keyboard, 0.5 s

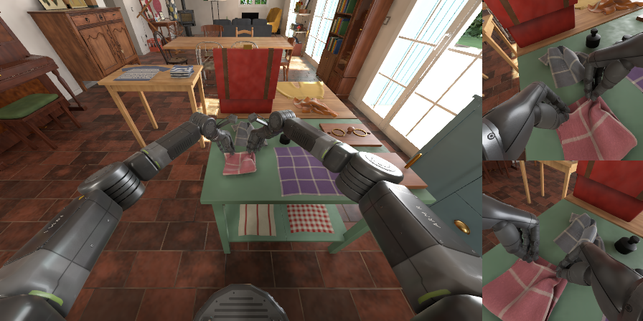R 41 492 550, -34 91 -23, -22 16 96, 0, tips 16 46 125, 21 56 127, 4 51 127, -12 47 122, -28 49 109. L -39 493 543, 38 91 -17, -5 -17 -99, 0, tips 14 -40 125, 21 -50 125, 4 -50 126, -13 -47 122, -28 -49 110. Base. Head 0 40. Camera 528, 0 71 70, 100 0 0

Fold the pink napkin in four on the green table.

R> d1 s1 L> s1
